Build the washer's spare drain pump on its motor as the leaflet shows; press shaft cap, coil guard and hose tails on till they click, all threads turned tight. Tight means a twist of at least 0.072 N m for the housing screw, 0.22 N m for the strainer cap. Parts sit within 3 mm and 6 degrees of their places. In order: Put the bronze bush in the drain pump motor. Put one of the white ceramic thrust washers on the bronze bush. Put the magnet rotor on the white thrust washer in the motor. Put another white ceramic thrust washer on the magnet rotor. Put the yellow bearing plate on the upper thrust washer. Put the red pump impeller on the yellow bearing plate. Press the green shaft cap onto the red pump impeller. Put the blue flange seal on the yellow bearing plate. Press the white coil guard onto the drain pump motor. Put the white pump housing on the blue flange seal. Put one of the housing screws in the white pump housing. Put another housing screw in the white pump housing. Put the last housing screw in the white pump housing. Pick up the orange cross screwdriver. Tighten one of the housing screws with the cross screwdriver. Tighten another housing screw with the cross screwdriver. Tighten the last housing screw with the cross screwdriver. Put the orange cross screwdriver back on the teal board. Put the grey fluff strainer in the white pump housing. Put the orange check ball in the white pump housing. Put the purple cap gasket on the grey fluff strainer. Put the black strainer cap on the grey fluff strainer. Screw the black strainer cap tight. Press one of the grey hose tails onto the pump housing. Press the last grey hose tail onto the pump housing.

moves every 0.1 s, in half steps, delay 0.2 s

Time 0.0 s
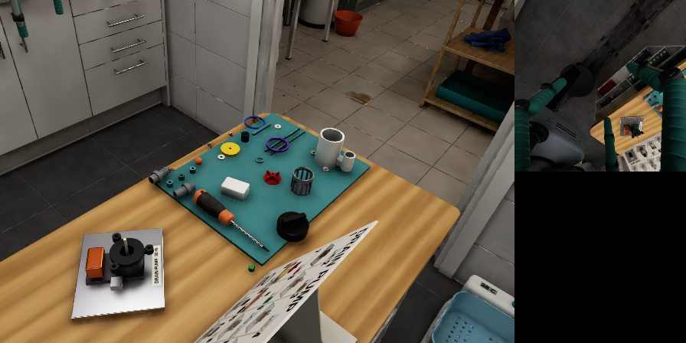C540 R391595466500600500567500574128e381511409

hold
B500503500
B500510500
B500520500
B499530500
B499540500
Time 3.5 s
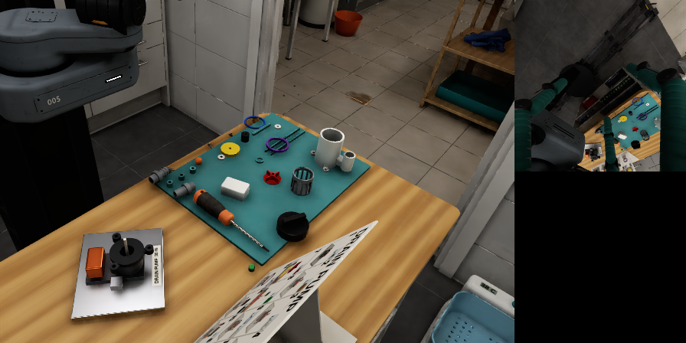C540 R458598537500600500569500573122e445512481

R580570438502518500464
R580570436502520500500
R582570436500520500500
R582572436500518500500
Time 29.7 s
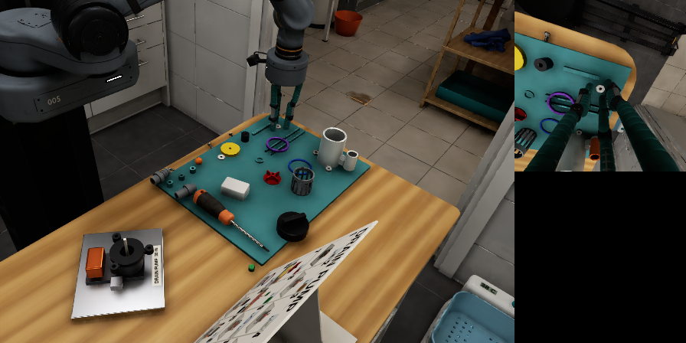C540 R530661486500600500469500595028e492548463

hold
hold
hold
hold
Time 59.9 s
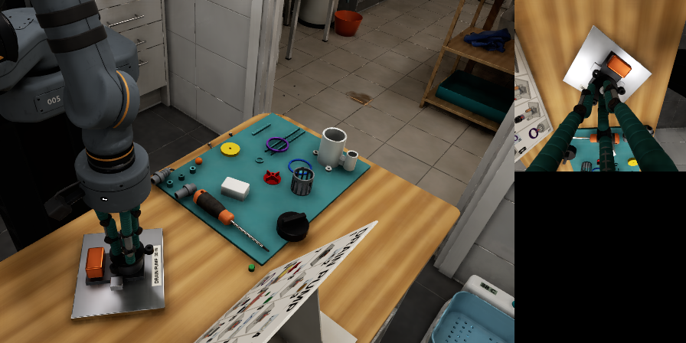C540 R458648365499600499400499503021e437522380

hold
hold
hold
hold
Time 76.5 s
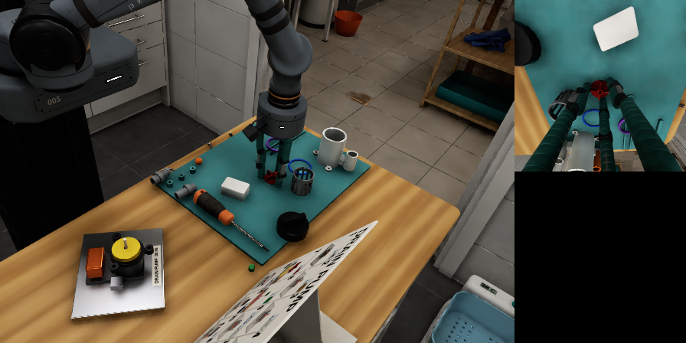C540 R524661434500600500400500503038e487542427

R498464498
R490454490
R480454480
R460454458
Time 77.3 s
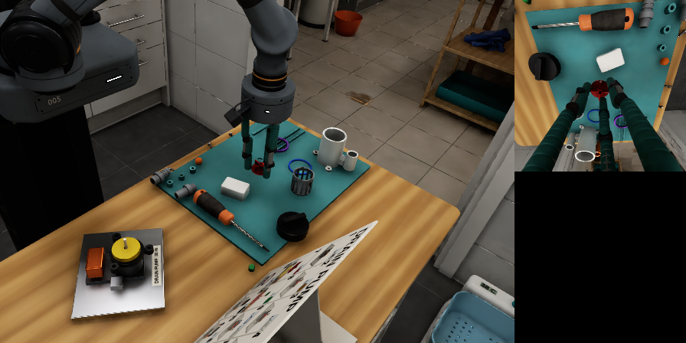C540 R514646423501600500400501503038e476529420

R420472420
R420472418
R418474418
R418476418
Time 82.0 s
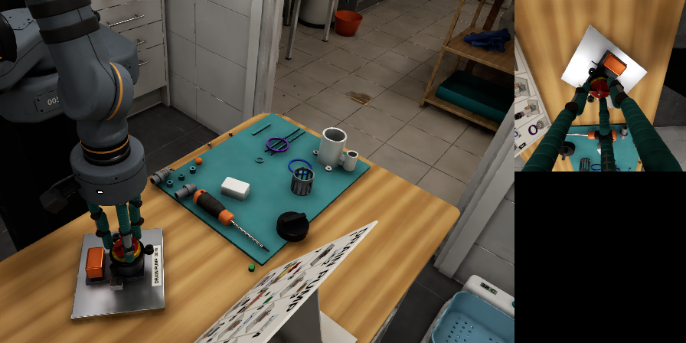C540 R457646367500600500400500503043e434520382

hold
hold
R500482500
R500464500500500500472
R504454500500506500500
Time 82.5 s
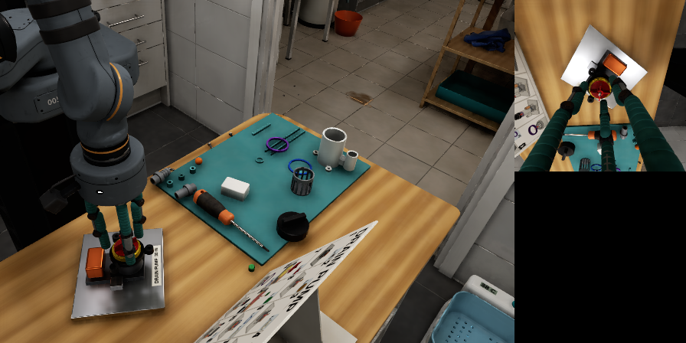C540 R457646367500600500400500503050e435520382

R510452500502512500500
R530466502502522502500
R550484504500530502500
R578502506500542500500
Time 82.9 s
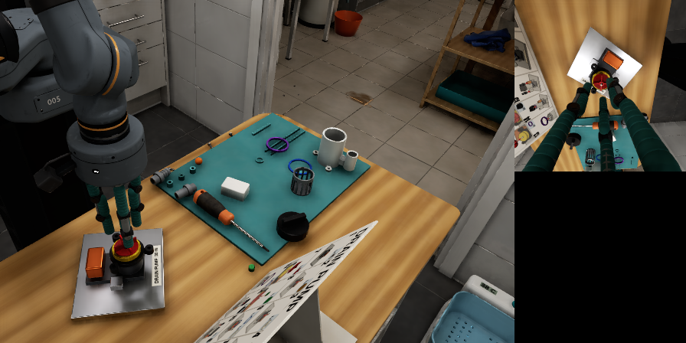C540 R458636367500600500400500510032e429515386

R598514509500552500500
R606524509500558500500
R610530509500560500500
R608534509498562500500
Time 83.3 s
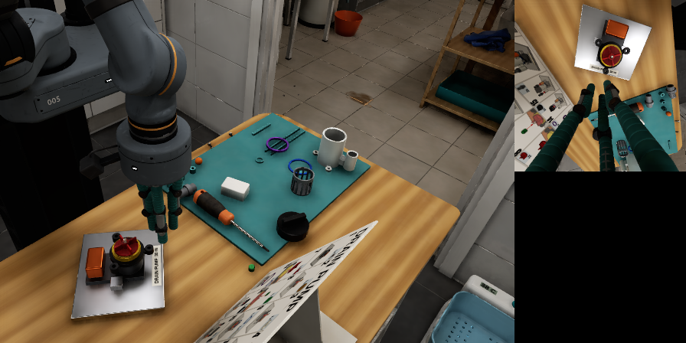C540 R476636368500600501410499543022e440518386

R606538507498560498500
R602544507498558498500
R590548507498554498500
R566550504498546496500e550554500
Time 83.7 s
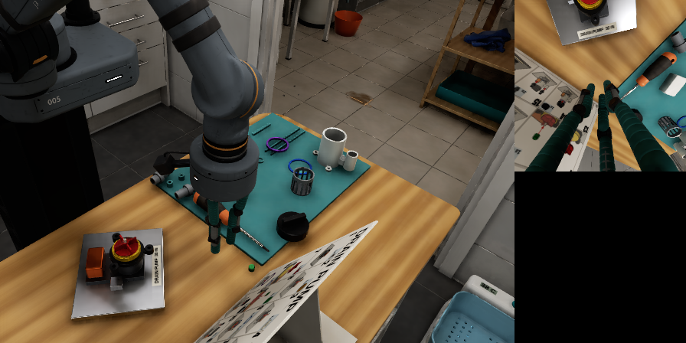C540 R500644370499600500439499579022e461527386

R540548502498536496500
R518538498500520496500
R506528498500508498500
R500516498
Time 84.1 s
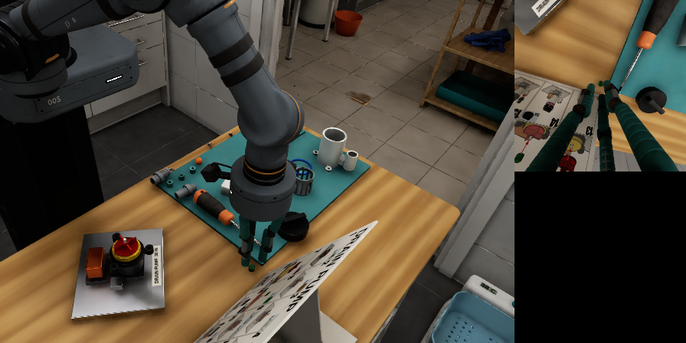C540 R513655371499600500467499594022e474539387

R500506500
hold
R500500500
hold
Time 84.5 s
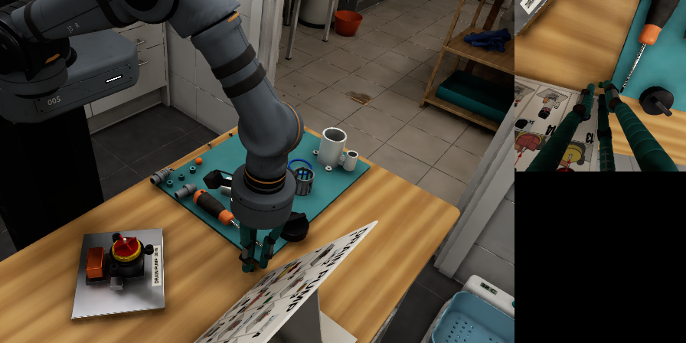C540 R513658370499600500469500595022e476542386

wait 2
R498514502
R498526502
R498524502
R500514500
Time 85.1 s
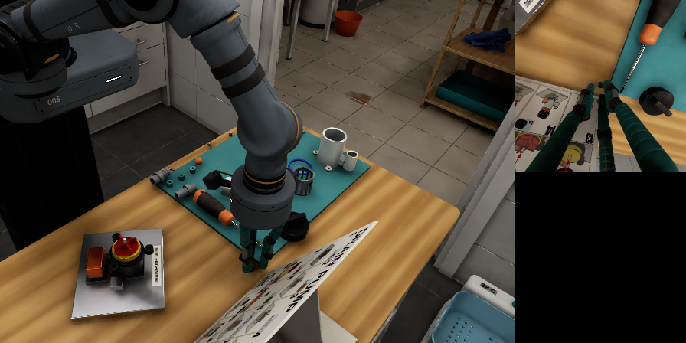C540 R513659371500600500469500595022e476543386

R500506500
hold
hold
R500500500500500498486
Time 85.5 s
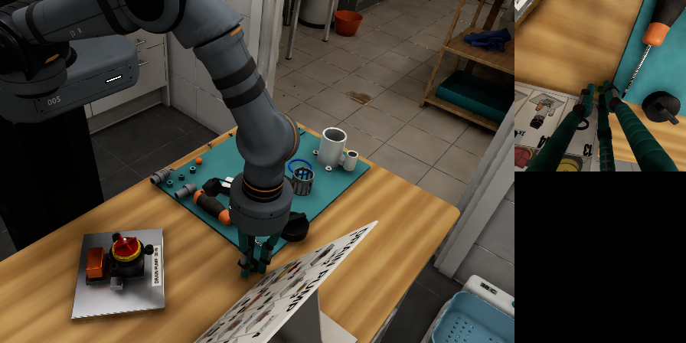C540 R513663371500600500469500595022e477545385

hold
hold
hold
hold
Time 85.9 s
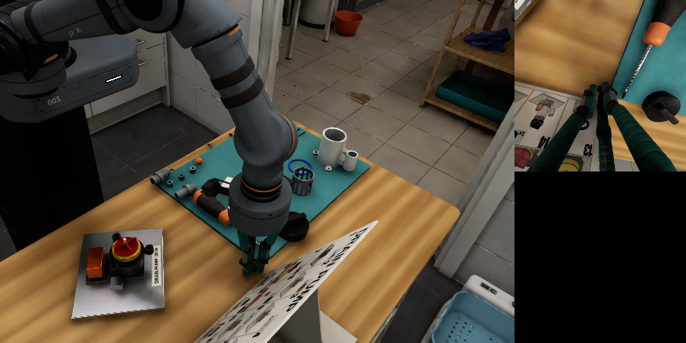C540 R513663371501600500469500595011e477545385

hold
R500500500500500500497
R500500500500500500497
R500500500500500500497
R500500500500500500497
R500500500500500500497
R500500500500500500497
R500500500500500500497
R500500500500500500497
R500500500500500500497
R500500500500500500497
R500498500500500500497
R500480500500500500497
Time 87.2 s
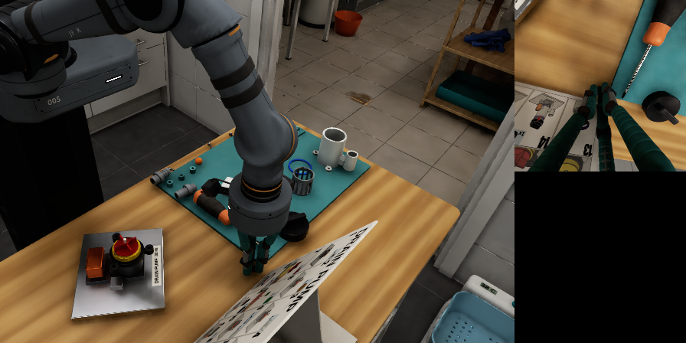C540 R513663371500600500469500595011e477545385

R496462500500498500497
R486446500500484500504
R470440498500470502500
R442438494500454502500
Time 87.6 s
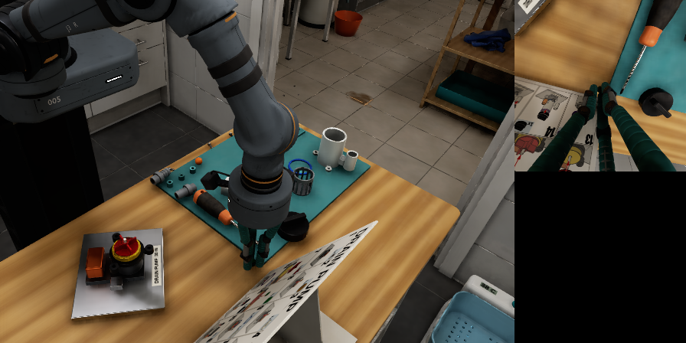C540 R512657371501600500466500594011e475542386

R412440491500444502500
R396444491500438502500
R388448491500436502500
R386454491502434502500
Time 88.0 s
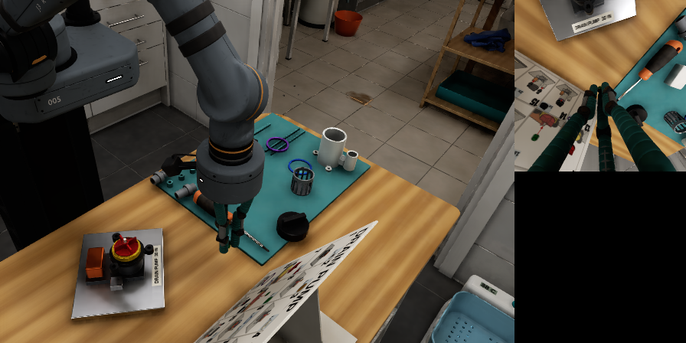C540 R497644370501600499435501576011e462529387

R384458491502436504500
R390466491500440504500
R402478491500446502500
R424494494500458502500
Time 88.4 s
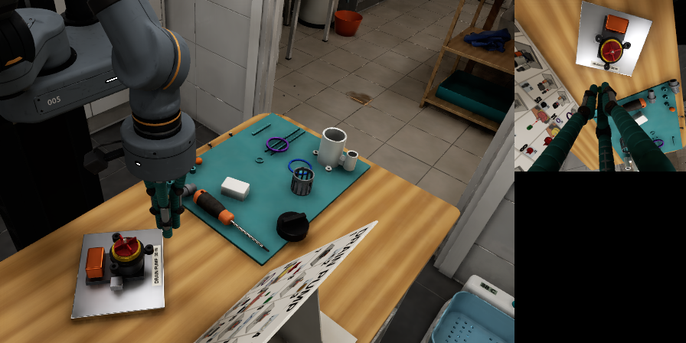C540 R473633368501600499407501536011e440517387

R446510496502468502500
R472522498500480502500
R490524498500488502500
R498516500
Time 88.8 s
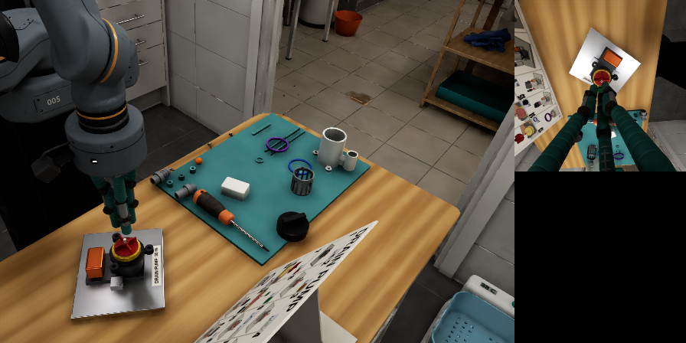C540 R457633367501600500400501507011e427513387

R500508498
hold
hold
hold
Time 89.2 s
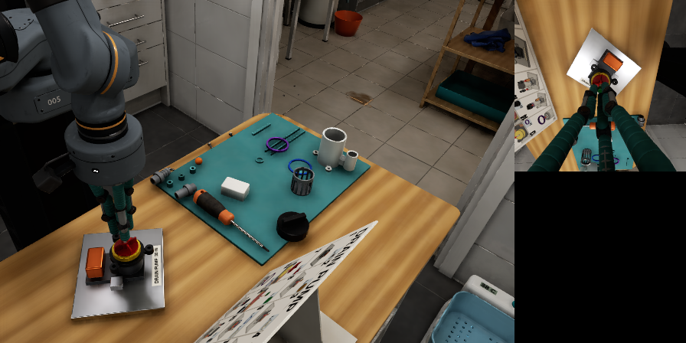C540 R457636366500600500400500503011e428515386

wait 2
R500502502
R500506502498498502500
R500510502496498502500
R502512502496500502500
R502510500
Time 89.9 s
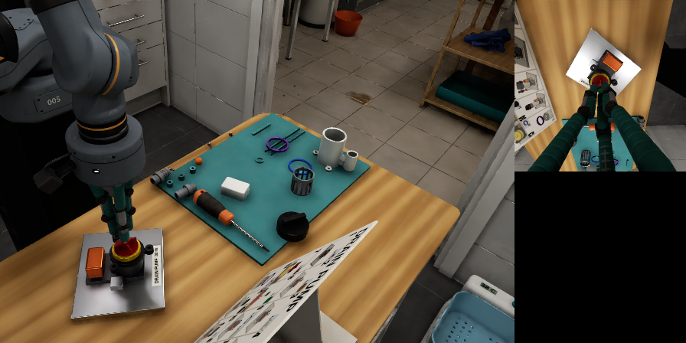C540 R457637367499600499400499503011e429515386

R500510500
R500510500
R500508500
R500508500
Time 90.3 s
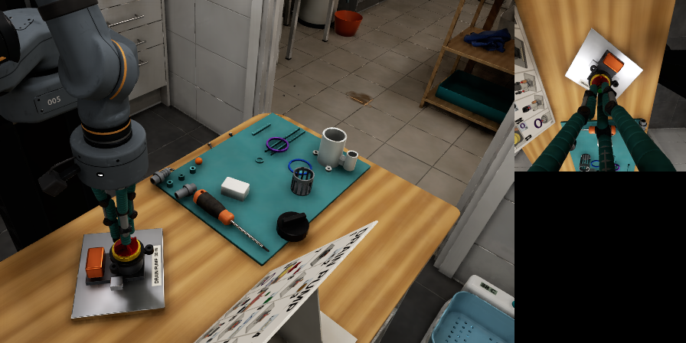C540 R457640367499600498400499503011e431516386

R498508500
R498508500
R500508500
R500508500
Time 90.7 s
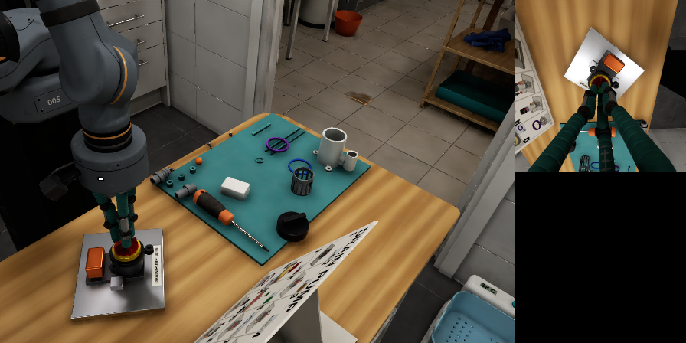C540 R457641367499600498400499503011e432517385

R500512500
hold
hold
R500502500
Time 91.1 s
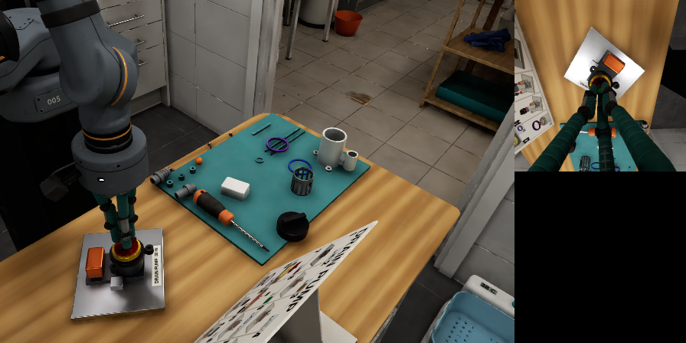C540 R457642367499600497400499503011e433517384

R500496500
hold
hold
R500494500
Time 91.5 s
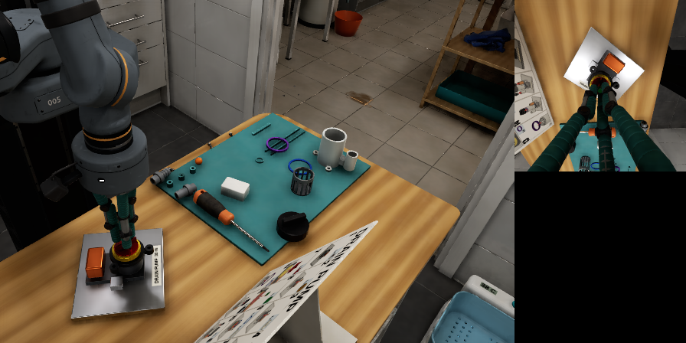C540 R457642367498600498400499503011e433517385

hold
hold
R500500500
hold
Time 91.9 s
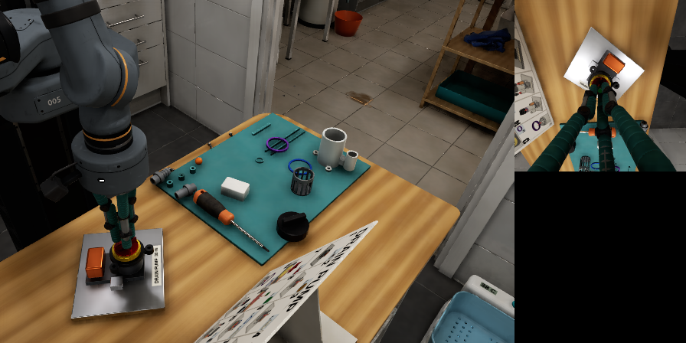C540 R457642367499600498400499503011e433517385

hold
hold
R500500500500500500510
R500500500500500500508
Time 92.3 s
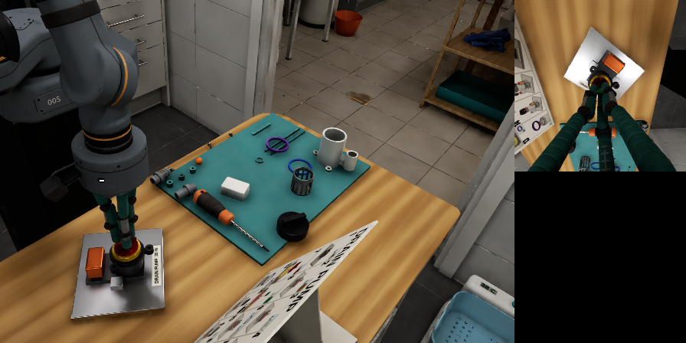C540 R457642367499600498400499503011e433517384

hold
hold
hold
hold
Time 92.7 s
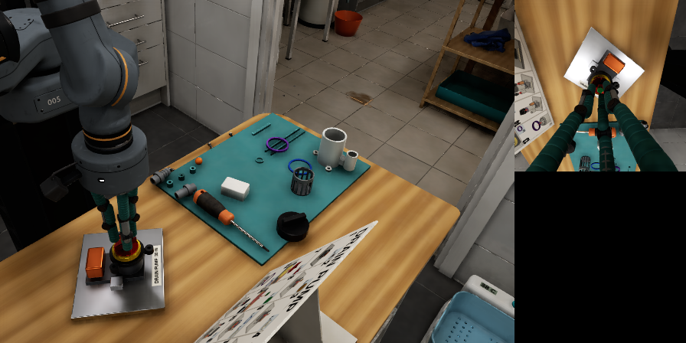C540 R457642367499600498400499503019e433517384

R500478500
R500454502500500500540
R508446510500500500540
R522446522500498500540
R546442542500496500540
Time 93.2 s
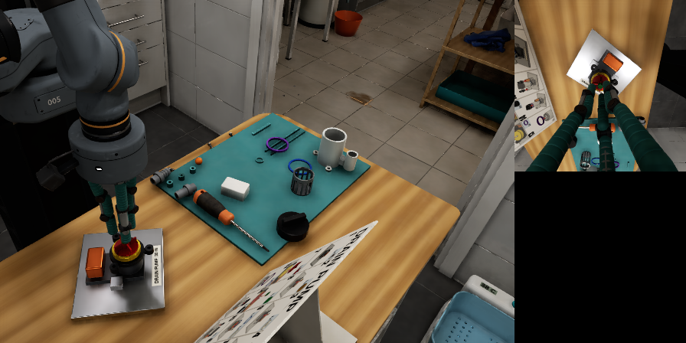C540 R457635367499600498400499503020e430515387

R566438562502496500540
R576438574502496502500
R580442578502496502500
R584444580502496500500
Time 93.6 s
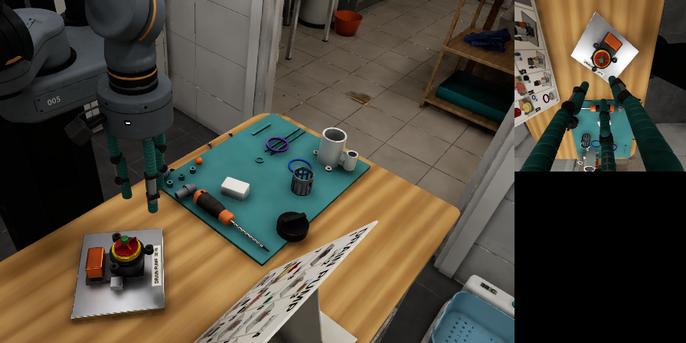C540 R468622377500600498400500501052e427510395

R586448583502496500500
R588454585504496500500
R589460587504496500500
R591468589502496498500
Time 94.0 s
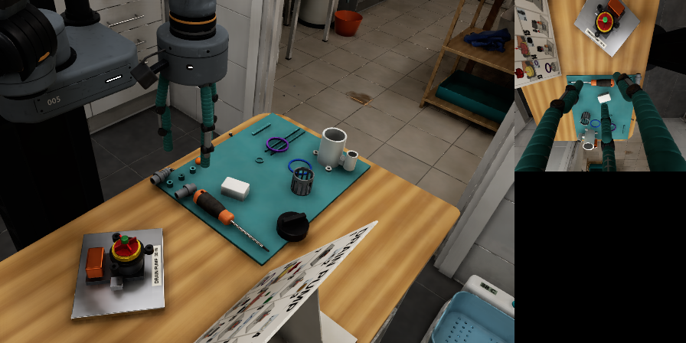C540 R486610395499600498400499498070e434509403

R591476589502494498500
R591488591
R591502589500496500500
R591524587500496498500
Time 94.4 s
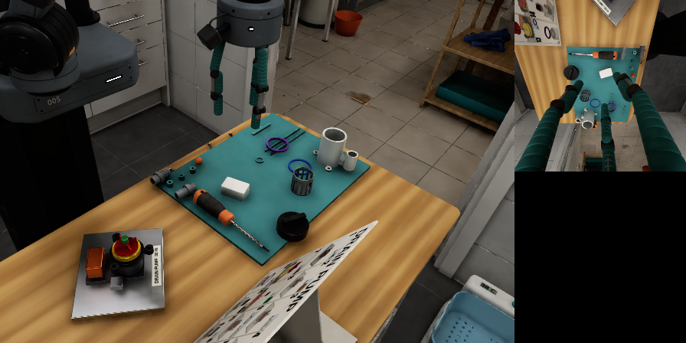C540 R506603413500600500400500494070e449511411

R588542585500496498500
R578562574500496498500
R570582566502494498500
R558598554
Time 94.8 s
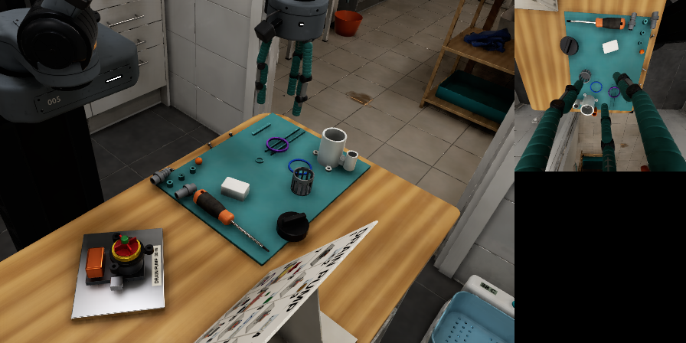C540 R526609432499600499400499492070e469518422

R546610542500496496500e556568528
R534616532500496496500
R524618522502496496500
R516606512502496496500
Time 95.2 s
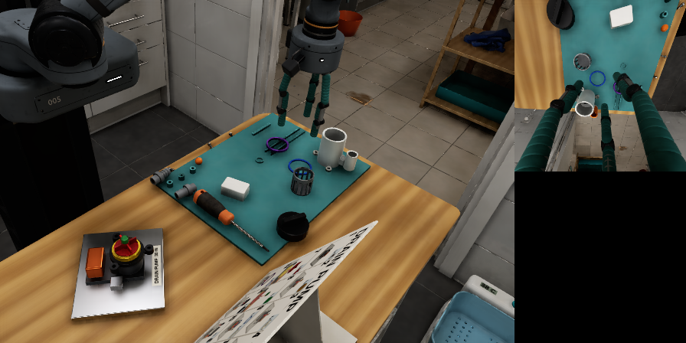C540 R537632443498600499401498488070e485532431

R508590506
R504564502
R502542500
R500522500500498498500
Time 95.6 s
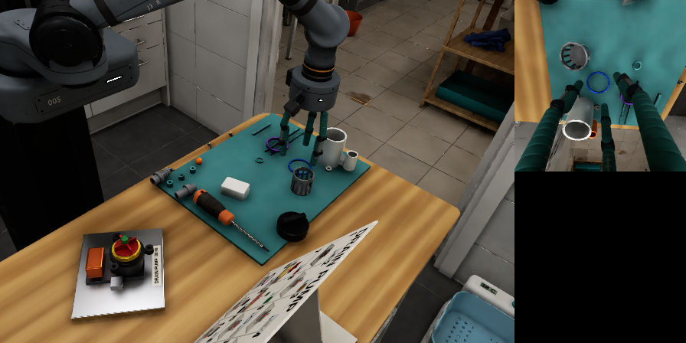C540 R540653446499600500401499486070e493545435

R498508498
R500502498
hold
hold
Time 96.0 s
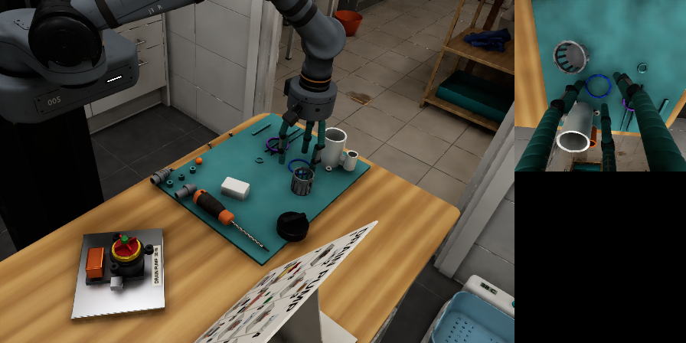C540 R540658446500600500401500485070e495549435

hold
hold
R504510500
R506518500
R506518500
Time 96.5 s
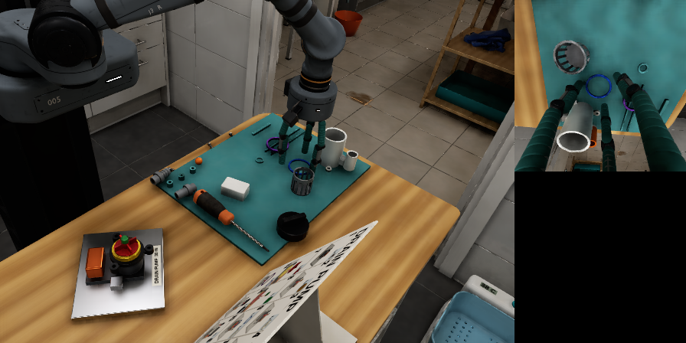C540 R541658446500600500401500485070e495549435

R502510500
R500504500
hold
hold
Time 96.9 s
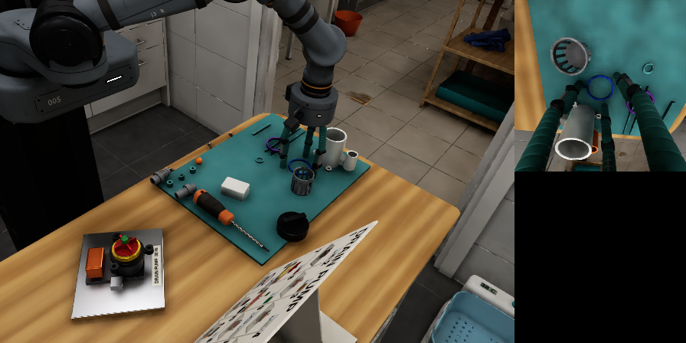C540 R542661446500600500401500485070e496551435

R500500500500500500482
hold
hold
hold
hold
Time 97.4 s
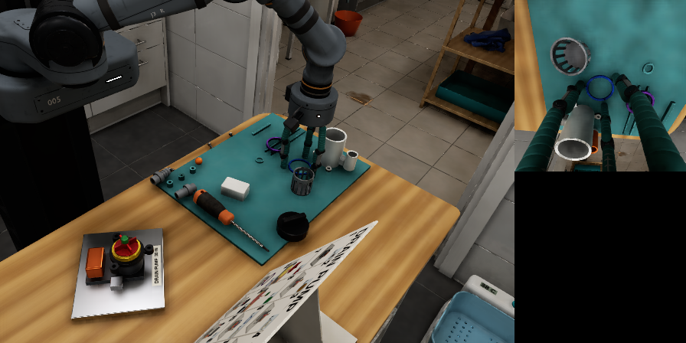C540 R542661446500600500401500485062e496552435

hold
hold
R500500500500500500495
hold
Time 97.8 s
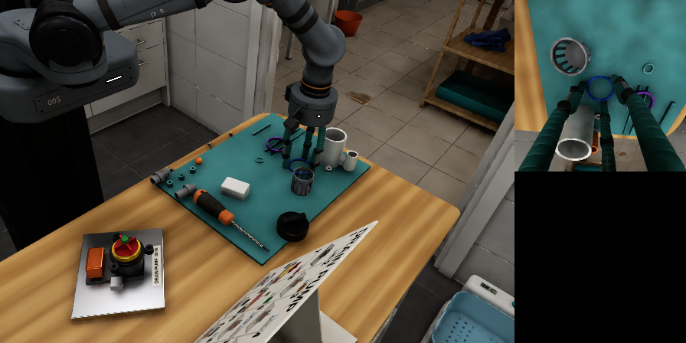C540 R542661446500600500401500485056e496552435

hold
hold
hold
hold
R500482500
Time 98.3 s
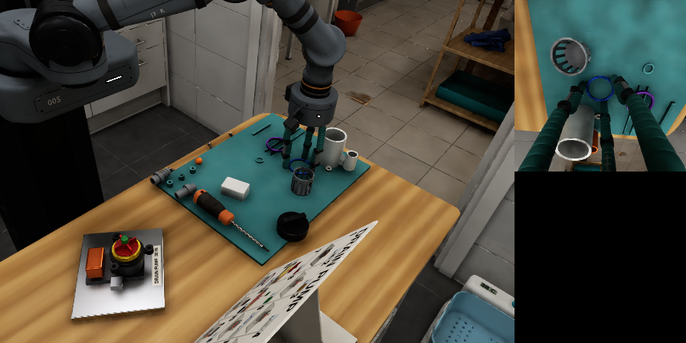C540 R542661446500600500401500485056e496552435

R498460498
R490434492500502500500
R480416482500504500500
R460412464500504502500
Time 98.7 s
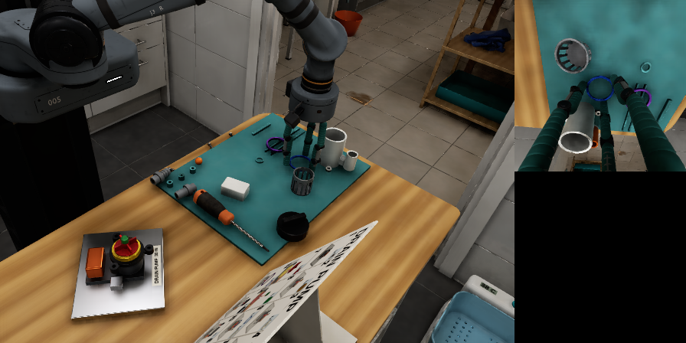C540 R541657446500600500401500485056e495549435

R442420446500504502500
R430434432500506502500
R420448424
R414460419500504504500
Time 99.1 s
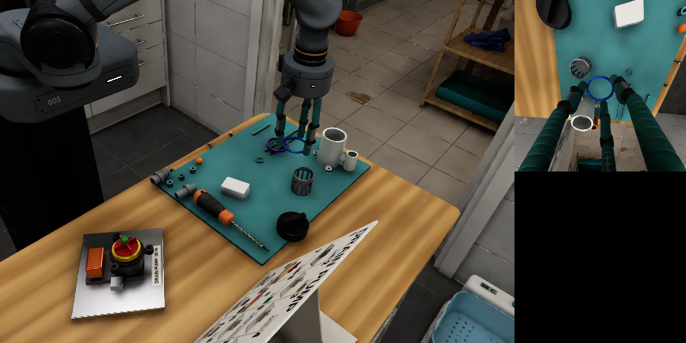C540 R533639438501600500401501488056e484534428

R412470417500506504500
R410480417500506502500
R410486417500504502500
R410490415500504502500
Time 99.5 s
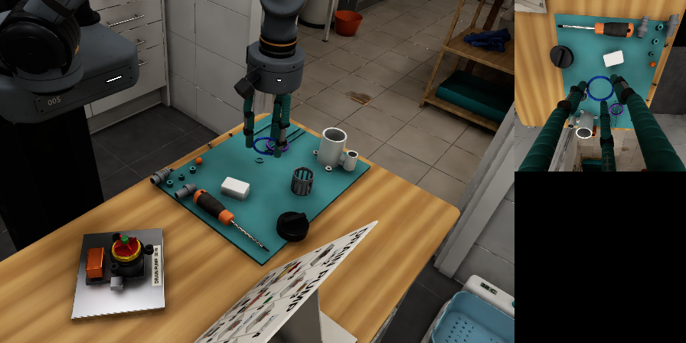C540 R515629421501600500400501492056e467522416

R410494415500506504500
R410500415
R410502415500504502500
R410506415500506502500
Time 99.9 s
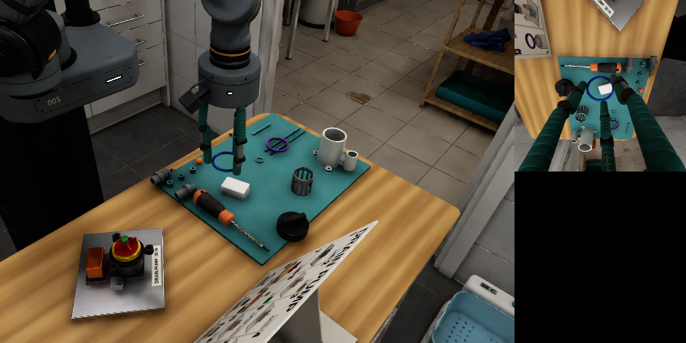C540 R495627403501600500400501496056e450515405

R410508415498506502500
R414512415498504500500
R416516420498504500500
R426522430500506502500
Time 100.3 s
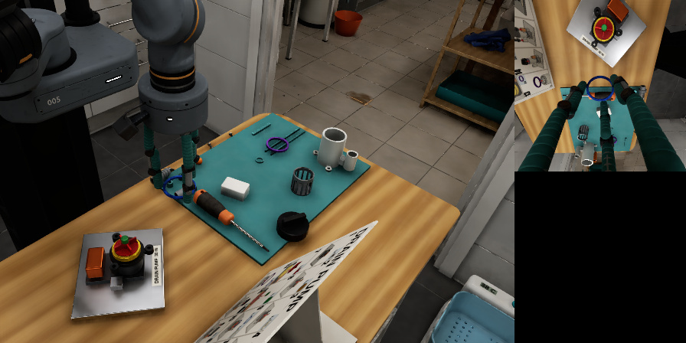C540 R476628384500600500400500499056e436513396

R440524446e472512468
R464526466498502502500
R482522484
R494514494
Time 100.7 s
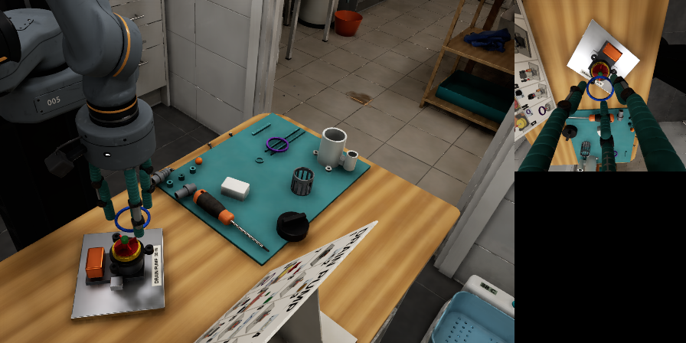C540 R459632369500600501400500502056e427514388

R500506498
hold
hold
hold
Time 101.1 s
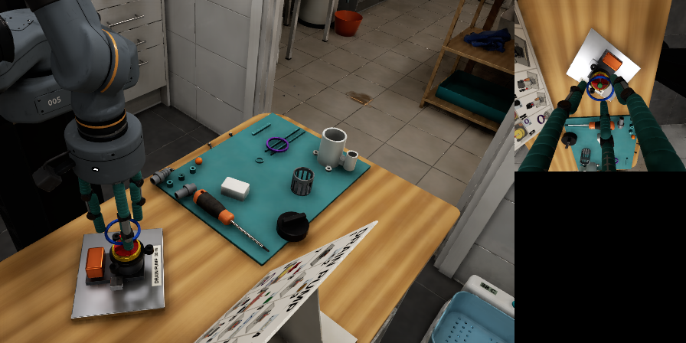C540 R457636367500600500400500503056e427515386

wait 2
R500512500
R500526500500500498500
R500532500
R500532500502500498500
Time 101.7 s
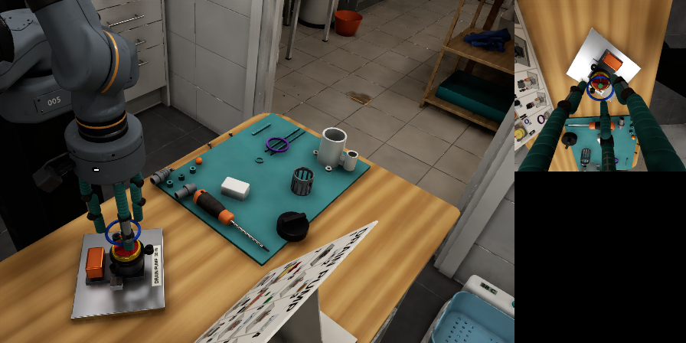C540 R457637367500600500400500503056e428516386

R500528500
R500520498
R500510498
hold
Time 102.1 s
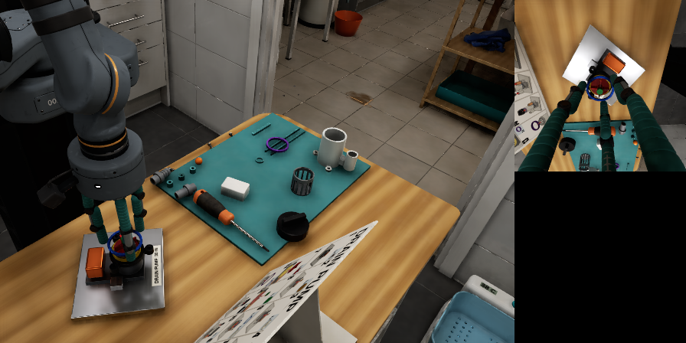C540 R457644367501600501400501503056e432519383

hold
hold
R500506500
R500510500
R502510500
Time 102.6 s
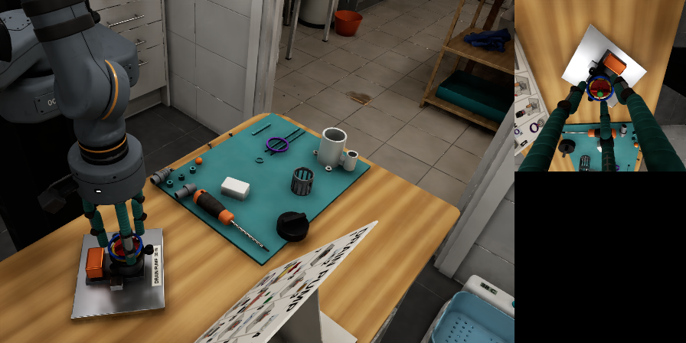C540 R457645367501600501400501503056e432520382

R500510500
R500510500
R500508500
hold
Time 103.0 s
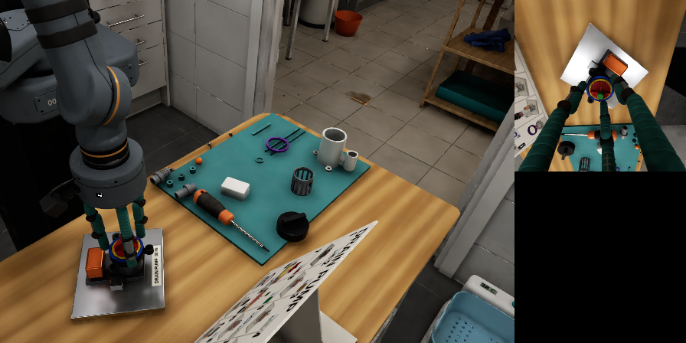C540 R457647367501600501400501503056e434521381

hold
R500500500500500498511
hold
hold
